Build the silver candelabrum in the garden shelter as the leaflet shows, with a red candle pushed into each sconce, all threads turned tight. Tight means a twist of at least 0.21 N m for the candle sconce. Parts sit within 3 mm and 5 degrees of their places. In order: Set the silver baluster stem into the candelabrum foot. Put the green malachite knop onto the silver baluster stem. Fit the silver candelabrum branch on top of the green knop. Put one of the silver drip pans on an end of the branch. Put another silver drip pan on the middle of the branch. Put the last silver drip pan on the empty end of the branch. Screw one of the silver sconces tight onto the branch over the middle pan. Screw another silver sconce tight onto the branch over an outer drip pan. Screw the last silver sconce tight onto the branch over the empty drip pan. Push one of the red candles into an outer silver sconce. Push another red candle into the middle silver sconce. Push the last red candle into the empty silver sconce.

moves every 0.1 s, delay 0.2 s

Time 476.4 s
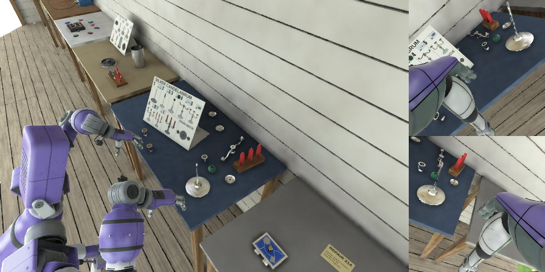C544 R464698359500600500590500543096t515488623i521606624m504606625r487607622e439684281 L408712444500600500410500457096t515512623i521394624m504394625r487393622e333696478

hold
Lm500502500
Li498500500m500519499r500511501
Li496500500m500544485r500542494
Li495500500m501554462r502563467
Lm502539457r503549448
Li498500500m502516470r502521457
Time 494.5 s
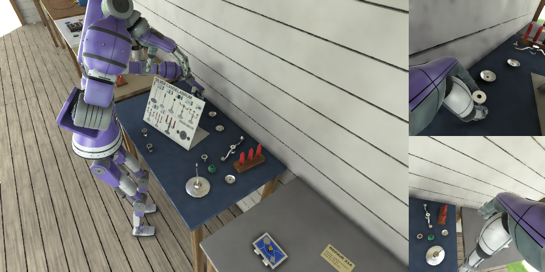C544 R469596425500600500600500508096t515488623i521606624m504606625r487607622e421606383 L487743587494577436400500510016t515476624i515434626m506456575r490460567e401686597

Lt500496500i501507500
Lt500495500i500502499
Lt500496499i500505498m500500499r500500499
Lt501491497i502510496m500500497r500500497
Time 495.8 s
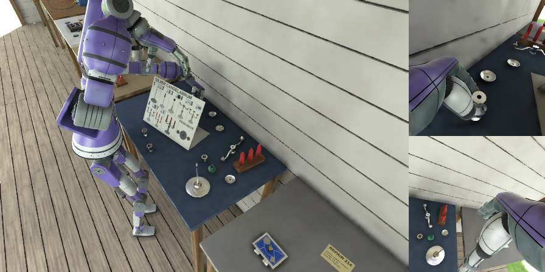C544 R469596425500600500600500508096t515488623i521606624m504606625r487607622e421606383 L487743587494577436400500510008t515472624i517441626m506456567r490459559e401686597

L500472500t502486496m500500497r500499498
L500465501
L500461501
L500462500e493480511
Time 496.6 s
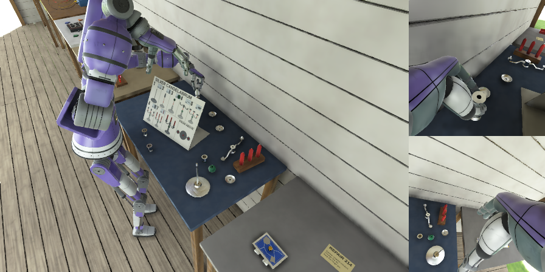C544 R469596425500600500600500508096t515488623i521606624m504606625r487607622e421606383 L487718587494577436400500510008t515471624i517441626m506456563r490458556e396675604

L500462500
L500461500
L500461500
L500461500
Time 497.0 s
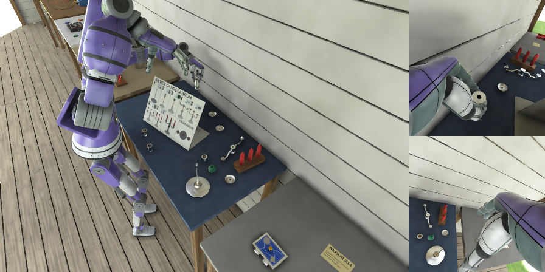C544 R469596425500600500600500508096t515488623i521606624m504606625r487607622e421606383 L487701587494577436400500510008t515471624i517441626m506456563r490458556e394669606

L501461496t503486496m500499499r500499500
L501461489
L502466475500499500500e502489502
L503474461500498500500
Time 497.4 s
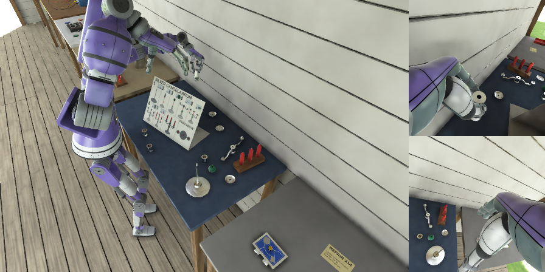C544 R469596426500600500600500508096t515488623i521606624m504606625r487607622e421606383 L488684586494577436400500510008t515471624i517441626m506455563r490457556e395664607

L504480451499498500500
L504484448499498500500
L504487447500497500500
L503487446500497500500
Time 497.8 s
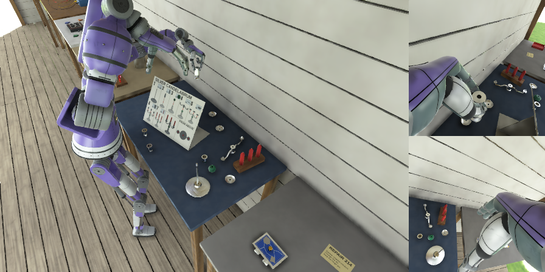C544 R469596425500600500600500508096t515488623i521606624m504606625r487607622e421606383 L489673568495576436400500507008t516471624i517441626m506455563r490457556e396661607

L502488445499497500500
L503490445499497500500
L503491447500498499500e525501489
L502492446500498500500e527500486
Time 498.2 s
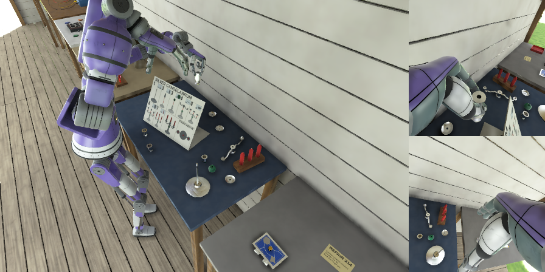C544 R469596425500600500600500508096t515488623i521606624m504606625r487607622e421606383 L491668545498576436400500503008t516471624i517441626m506455563r490457556e403662605

L501493446500497500500
L501494445499497500500
L501496445499497500500
L501496445500497500500
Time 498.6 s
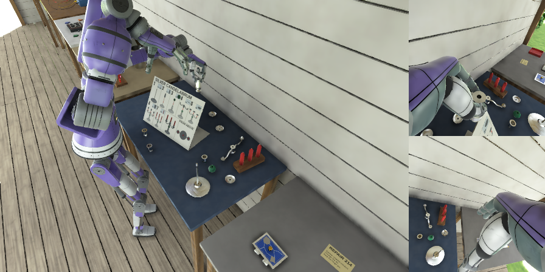C544 R469596426500600500600500508096t515488623i521606624m504606625r487607622e420606383 L492665521501577436400500499008t516471624i517441626m506455563r490457556e415663599

L501497446500497500500
L500498444
L500499445500497499500e531496463
L499501444500497500500e530495460
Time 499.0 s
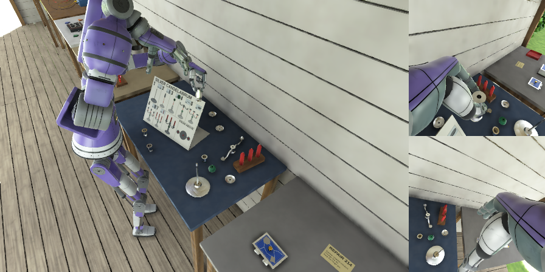C544 R469596425500600500600500508096t515488623i521606624m504606625r487607622e421606383 L492664497503576436400499495008t516471624i517441626m506455563r490457556e431664586

L499502445500497500500
L499504446500497500500
L498506445500497499500
L498508447500497499500
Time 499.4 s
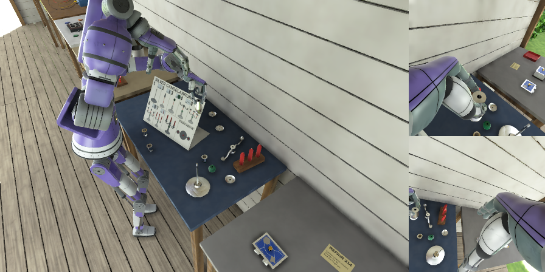C544 R469596425500600500600500508096t515488623i521606624m504606625r487607622e421606383 L493664473505577436400499491008t516471624i517441626m506455563r490457556e444662569

L498511446e512499453
L498514448500498500500e508499454
L497518449499497500500e505503454
L496523450499497500500e502505455
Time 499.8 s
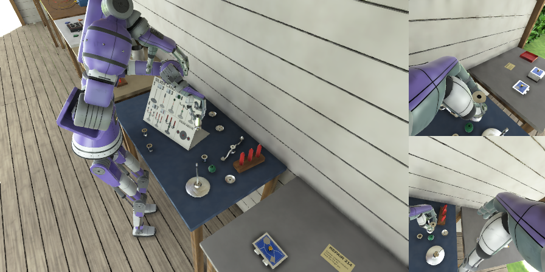C544 R469596425500600500600500508096t515488623i521606624m504606625r487607622e421606383 L492668449508577436401500488008t516471624i517441626m506455563r490457556e451662548

L496530456500497500500e500499464
L497535464500497499500e500490474
L498537475e500489482
L500534488e500499491
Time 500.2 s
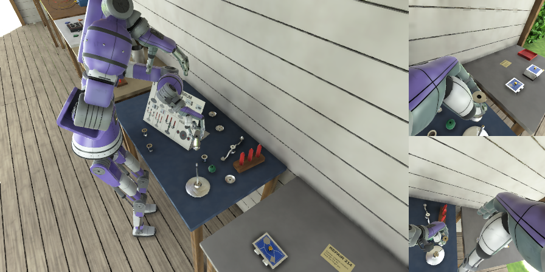C544 R469596425500600500600500508096t515488623i521606624m504606625r487607622e421606383 L491680428511577437401500483008t516471624i517441626m506455563r490457556e453663530

L501523497499499501500e499505497
L500512500
L499501500500500500500
hold
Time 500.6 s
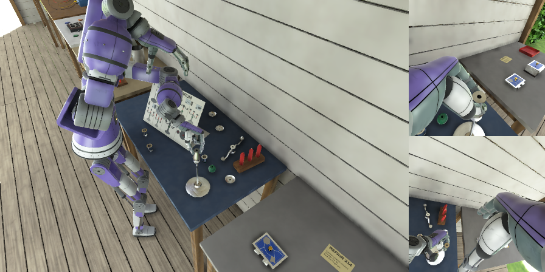C544 R469596425500600500600500508096t515488623i521606624m504606625r487607622e421606383 L491692423512576436402499481008t516471624i517441626m506455563r490457556e452661524

hold
L500501500501500499500
L499503500502500498500
L499505499501500498500
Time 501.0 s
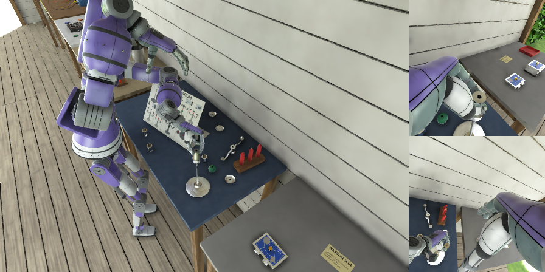C544 R469596425500600500600500508096t515488623i521606624m504606625r487607622e421606383 L490692423512576437402500481008t516471624i517441626m506455563r490457556e452662524

L499505500
L500505500
L500505500
L500506500501500500500
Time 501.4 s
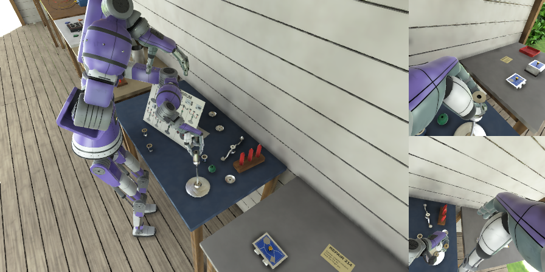C544 R469596425500600500600500508096t515488623i521606624m504606625r487607622e421606383 L490694423514577438402502482008t516471624i517441626m506455563r490457556e452662524

L500506500
L500505500
L500505501
L500505501
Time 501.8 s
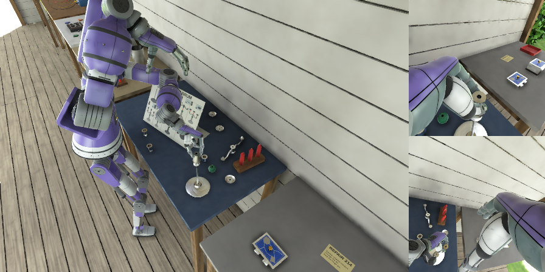C544 R469596425500600500600500508096t515488623i521606624m504606625r487607622e421606383 L490697423514577438402502482008t516471624i517441626m506455563r490457556e452664523

hold
hold
L500506500
L500514500
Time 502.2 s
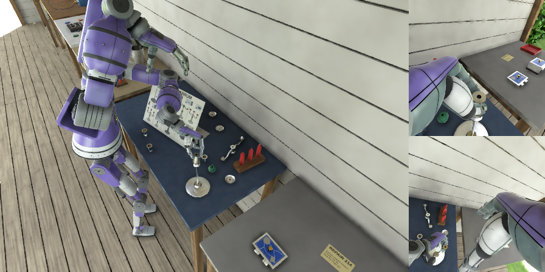C544 R469596425500600500600500508096t515488623i521606624m504606625r487607622e421606383 L490698423514577438402503482008t516471624i517441626m506455563r490457556e451665523

L500521500e498510500
L500531501e497513500
L501535500e495521499
L500530501e491528500
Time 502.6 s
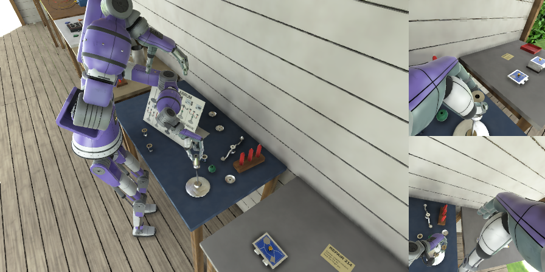C544 R469596426500600500600500508096t515488623i521606624m504606625r487607622e421606383 L490704423514577438402503482007t519470624i517442626m506455563r490457556e451667523

L499531502e490527500
L499531502
L500533502e489525499
L500531502t498488497i501515495e488526499
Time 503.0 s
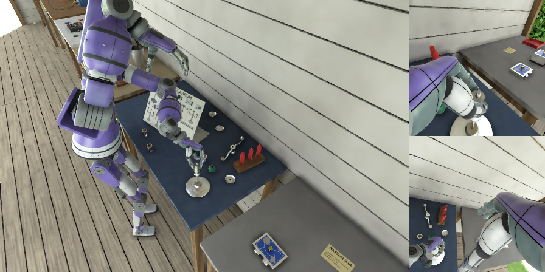C544 R469596425500600500600500508096t515488623i521606624m504606625r487607622e421606383 L490718423514577438402503482007t519470624i517442626m506455563r490457556e448677523

L499527502e490519499
L499524503e493512499
L499519503e495508500
L499513503e497506500
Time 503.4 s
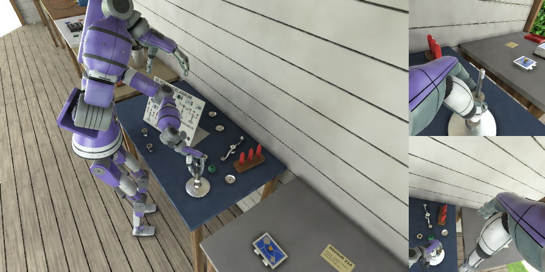C544 R469596425500600500600500508096t515488623i521606624m504606625r487607622e421606383 L490730422514577438402503482007t518470624i516441626m506455562r490457556e443687521

L499508503e498503501
hold
hold
hold
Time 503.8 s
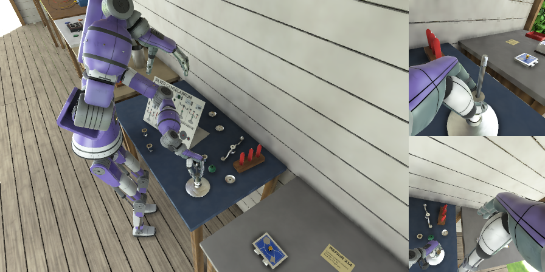C544 R469596425500600500600500508096t515488623i521606624m504606625r487607622e421606383 L490734422514577438402503482007t518470624i516441626m506455562r490457556e442689521

L500499501500500500500t497488497i503516494
hold
hold
hold
L500500500
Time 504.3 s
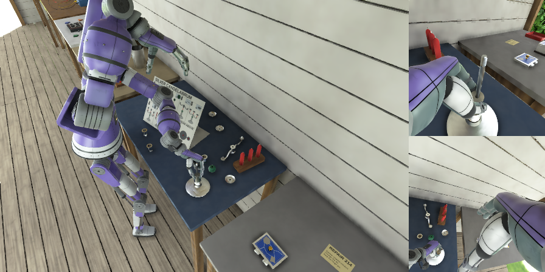C544 R469596425500600500600500508096t515488623i521606624m504606625r487607622e421606383 L490734422514577438402503482006t517470624i516441626m506455562r490457556e442689520

hold
hold
hold
hold
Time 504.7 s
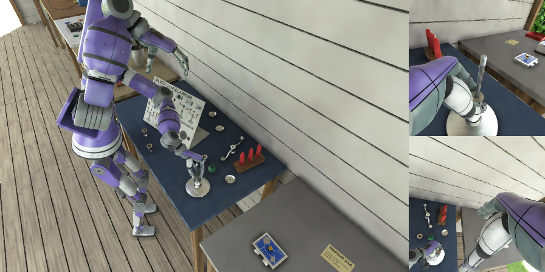C544 R469596425500600500600500508096t515488623i521606624m504606625r487607622e421606383 L490734422514577438402503482006t516470624i516442626m506455562r490457556e442689520

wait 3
Lt500490497i502512496
L500501502t500496499i500505499
L500501504t500501500i500499500
L500501504t500501500
Lt499502500i500499500
Lt499501500i499498500
Lt499504499i499494499m500500501r500501501
